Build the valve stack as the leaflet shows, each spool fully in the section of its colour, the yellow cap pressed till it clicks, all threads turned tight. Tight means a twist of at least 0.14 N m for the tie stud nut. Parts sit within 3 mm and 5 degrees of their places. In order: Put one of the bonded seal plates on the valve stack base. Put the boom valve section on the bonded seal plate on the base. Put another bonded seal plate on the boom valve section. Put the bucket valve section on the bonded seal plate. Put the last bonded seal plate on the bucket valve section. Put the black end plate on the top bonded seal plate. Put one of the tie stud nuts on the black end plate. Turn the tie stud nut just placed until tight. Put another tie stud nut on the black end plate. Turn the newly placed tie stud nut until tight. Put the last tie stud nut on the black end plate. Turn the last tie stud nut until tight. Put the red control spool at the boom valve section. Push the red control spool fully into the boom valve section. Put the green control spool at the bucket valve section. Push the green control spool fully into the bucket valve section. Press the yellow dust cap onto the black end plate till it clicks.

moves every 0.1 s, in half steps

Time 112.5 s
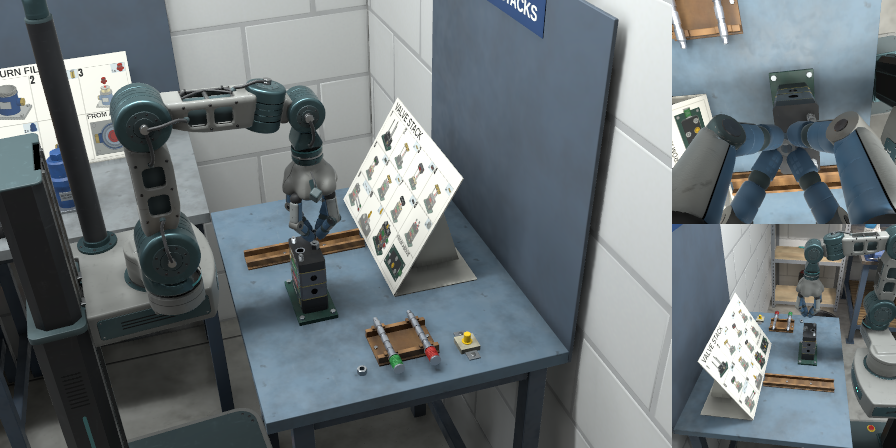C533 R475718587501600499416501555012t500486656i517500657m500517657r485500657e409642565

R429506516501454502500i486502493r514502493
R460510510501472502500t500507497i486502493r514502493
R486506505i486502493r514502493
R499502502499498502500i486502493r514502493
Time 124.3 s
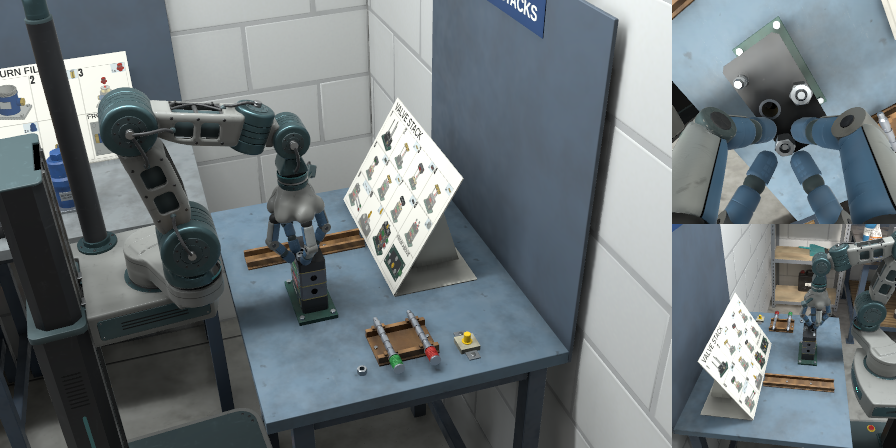C533 R470730585500600500546500411026t500477657i522500657m500522657r478500657e403644566

R500500500500390500500
R500500500500390500500
R500500500500390500500
R500500500500390500500
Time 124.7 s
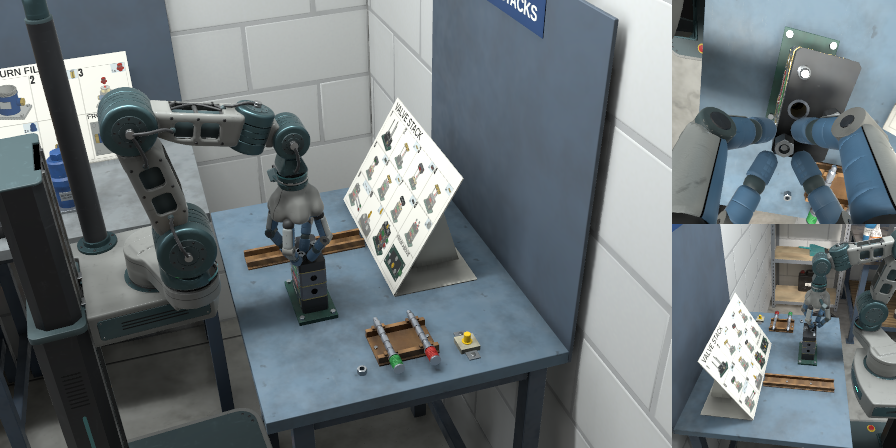C533 R470730585500600500598500481027t500477657i522500657m500523657r478500657e403644565

R500500500500390500500
R500500500498390499500
R500500500498392499500
R500500500500392500500
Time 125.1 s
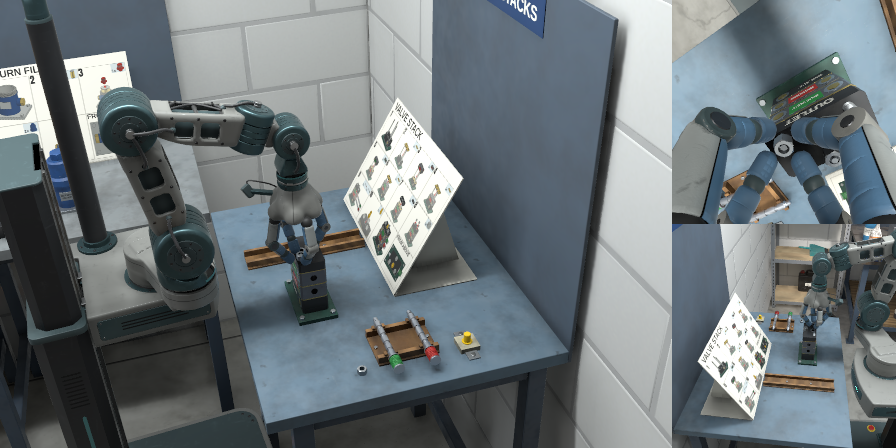C533 R470730585500600500582500557027t500477657i522500657m500523657r478500657e403644564

R500500500500390500500
R500498500500390500500
R500498500498390499500
R500500500498390499500
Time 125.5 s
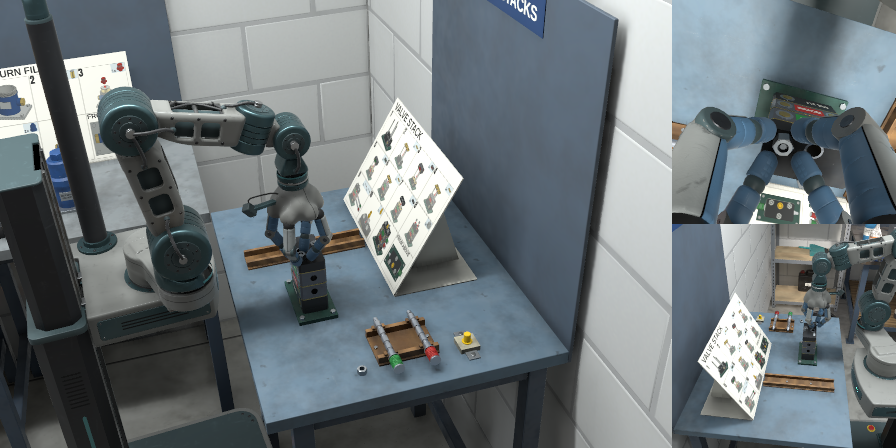C533 R470730585500600500516500599027t500477657i522500657m500523657r478500657e404643564

R500502500500390500500
R500500500500390500500
R500500500500390500500t500504500i496500500m500496500r504500500
R500500500500392500500
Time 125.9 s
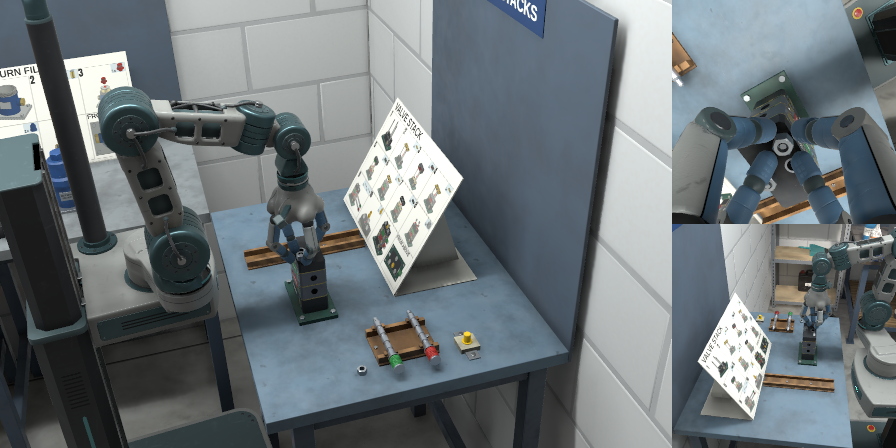C533 R470730585500600500440500580026t500478657i522500657m500522657r478500657e404643564

R500500500500398500500t500504500m500496500
R500498500498434499500t500504500i496500500m500496500r504500500
Rt500504500m500496500
R500500500500496500500t500499500i496500500m500496500r499500500
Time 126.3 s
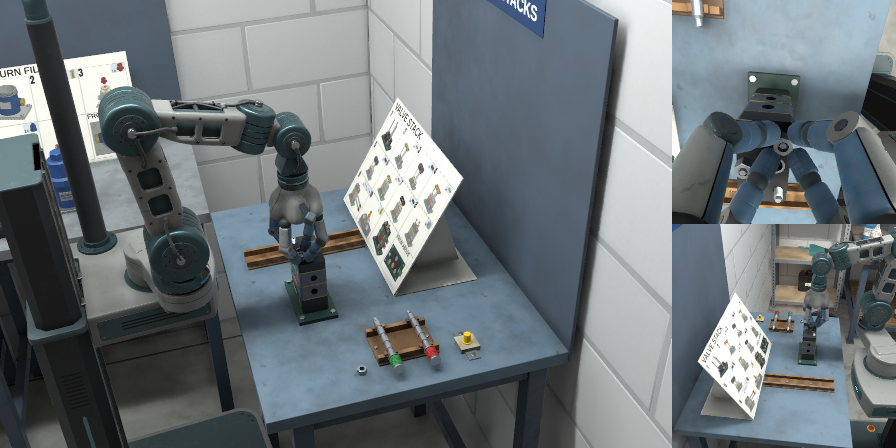C533 R470730585500600500410500543016t500482658i518500657m500517657r482500657e404643564

Rt500499500i501500500m500496500
Rt500504498i496500498m500496498r505500498
R502500501500508500500t500510496i488500494m500489494r513500494
R502500501500546500500t500512494i483500491m500485491r517500492
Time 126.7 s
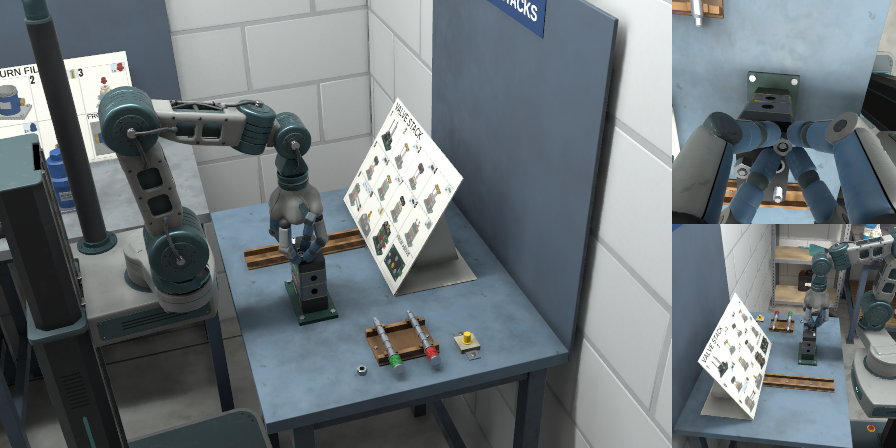C533 R470730585500600500410500544013t500483657i517500657m500515657r483500657e404643564

R500500500500588500500m500485491e501496496
R500500500501608498500t500511495m500484491r516500492
R500500500501612498500t500512494i482500490m500483490r518500491
R500500500500612500500t500514493i480500489m500481489r520500489
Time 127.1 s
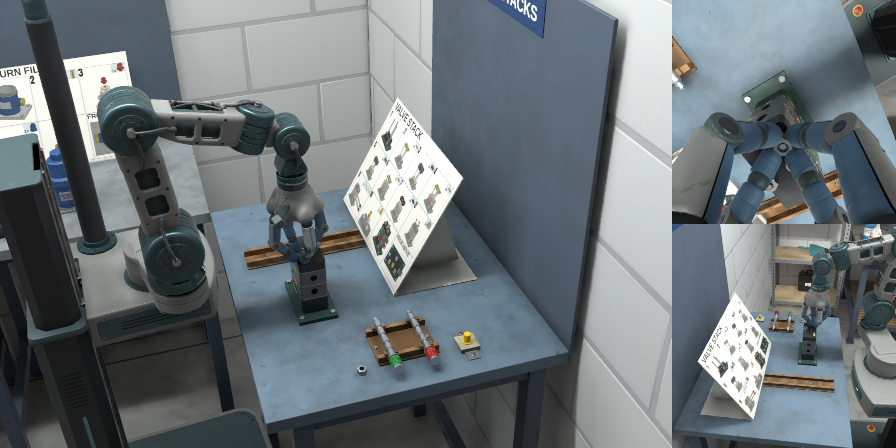C533 R470730585501600500460500592012t500484657i516500657m500515657r484500657e404643563

R500500500499612502500i479500488m500480488r521500488
R500500500500612500500
R500500500500612500500
R500500500502612501500
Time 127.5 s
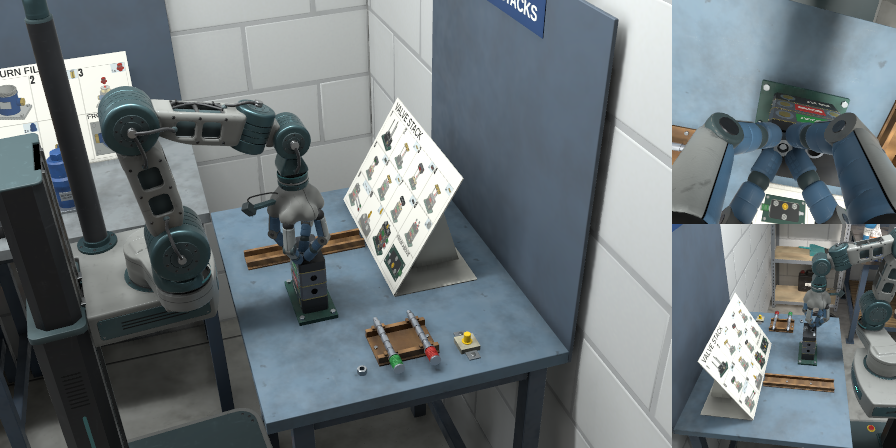C533 R470730585500600500530500595012t500484657i516500657m500515656r484500657e404643564

R498500499502612501500
R498500499500612500500
R498500499500612500500e502500499
R498500499500612500500
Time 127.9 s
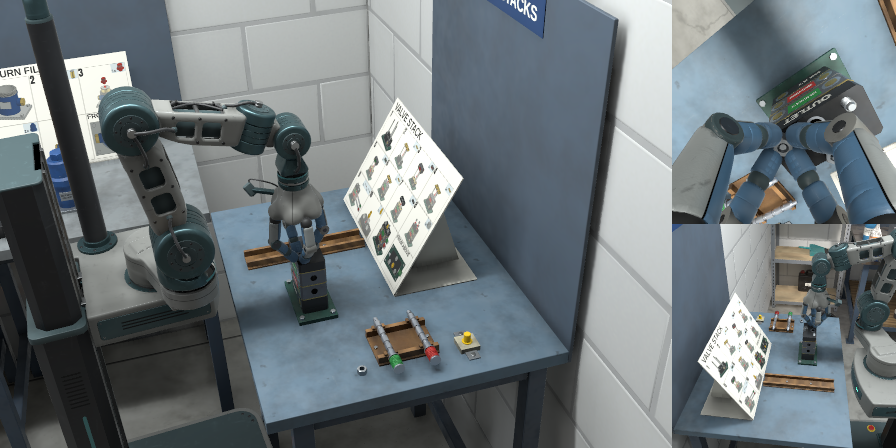C533 R470730585500600500594500534012t500484657i516500657m500515656r484500657e404643564

R498500499502612501500
R498500499502612501500
R498500499500610500500
R498500499500612500500
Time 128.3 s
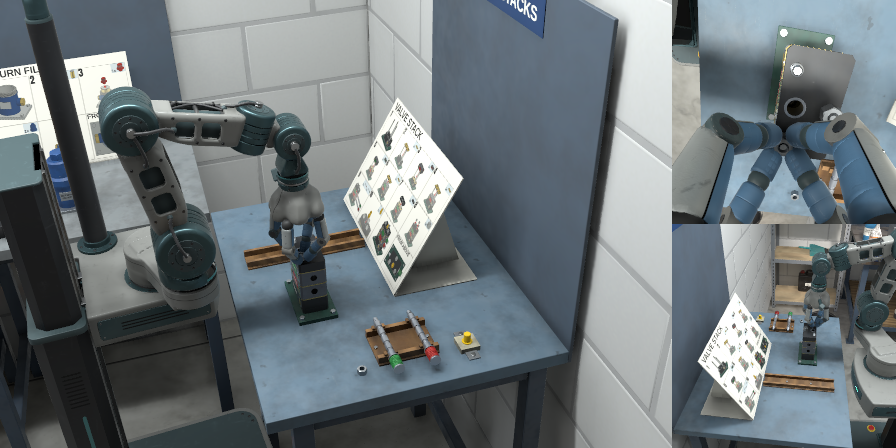C533 R470730585500600500593500464012t500484657i516500657m500515657r484500657e404644565

R498500501500612500500
R498500501500612500500i479501488m501480488r521501488e500500500
R498500501500612500500i479501488m501480488r521501488
R498500501502612501500i479501488m501480488r521501488
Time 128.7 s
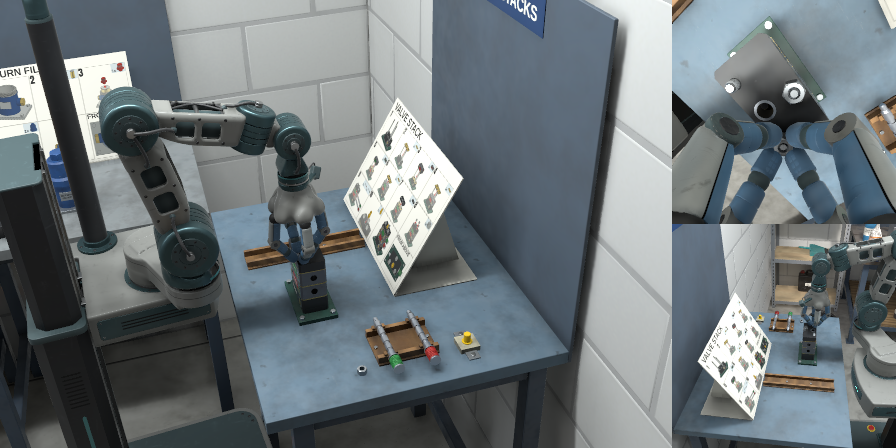C533 R470730585500600500528500404012t500484657i516500657m500515656r484500657e403644565

R498500501502610501500i479501488m501480488r521501488
R498500501500610500500i479502488m501480488r521502488
R498500501500612500500i479502488m501480489r521502488e498502501
R499500502500612500500i479502488m501480489r521502488
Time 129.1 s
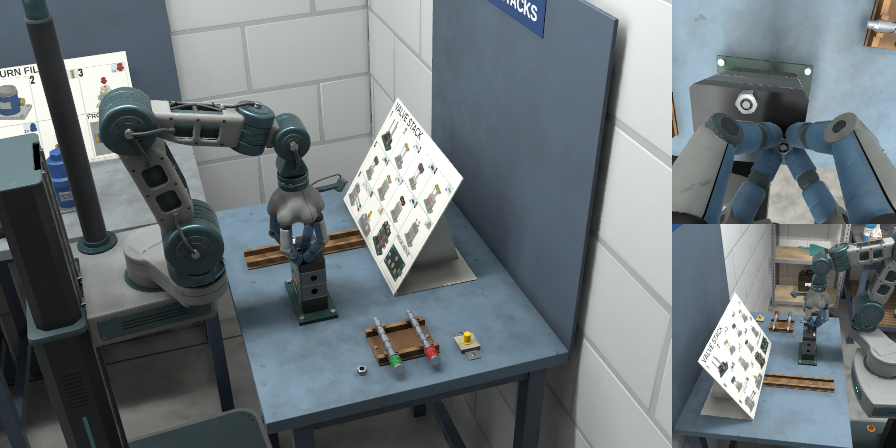C533 R470730585500600500450500414012t500484657i516500657m500515657r484500657e403645567

R499500502500606500500t500511495i484501492m501485492r516501492
R499498502500572500500t500504498i495500497m500495497r506500497
R499498502500532500500t500499500i501500500m500501500r499500500
R499500502500496500500t500497500i503500500m500503500r497500500
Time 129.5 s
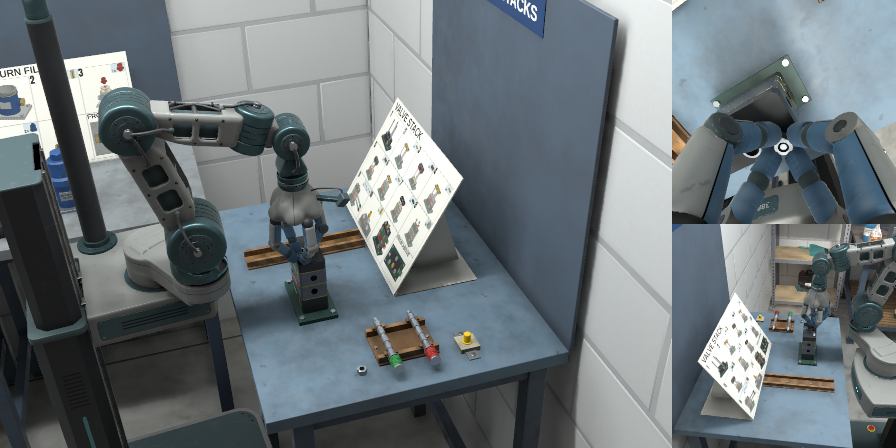C533 R470730585500600500413500451014t500483657i517500657m500516657r483500657e402645568

R499500502500468500500t500496500i504500500m500504500r495500500
R500500500500434500500r496500500
R500498500500408500500r498500500
R500500500500396500500t500498500i502500500m500503500r499500500
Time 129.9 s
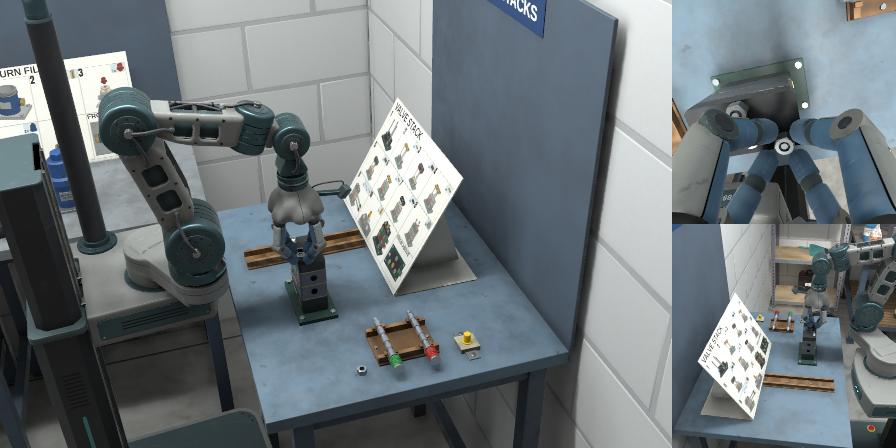C533 R470730585500600500434500425021t500479657i521500657m500519657r479500657e402645567

R500500500500392500500r499500500
R500500500500392500500m500503500
R500500500500392500500t500499500r499500500
R500500500500392500500
